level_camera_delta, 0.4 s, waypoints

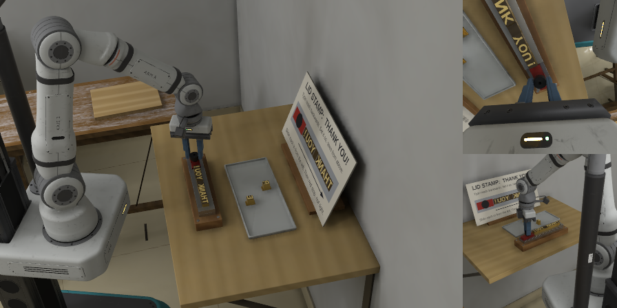R -164 1163 1391, 0 100 0, -99 0 15, 25. Camera 1242, -3 64 77, 100 5 0

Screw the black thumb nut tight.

R500500500499530499475
